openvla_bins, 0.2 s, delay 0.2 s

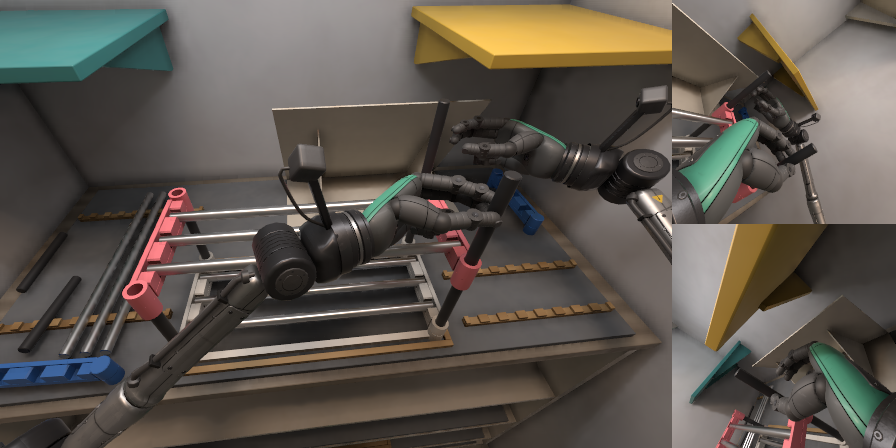R 200 -128 469, -99 9 -6, -10 -68 72, 28, tips 15 25 124, 24 68 126, 6 68 125, -10 40 66, -21 40 59. L 161 -14 327, 97 16 -19, -24 65 -72, 8, tips 16 -34 124, 25 -57 126, 6 -58 125, -10 -43 56, -22 -42 51. Base. Head -6 40. Camera 506, 1 -72 -69

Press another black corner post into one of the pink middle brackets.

128 128 128 128 128 128 73 128 128 128 128 128 128 128 128 128 128 128 128 128 128 128 128 128 128 128 128 128 34 128 130 128 128 126 128 128 126 128 128 128 128 128 128 128 128 128 128 128 128
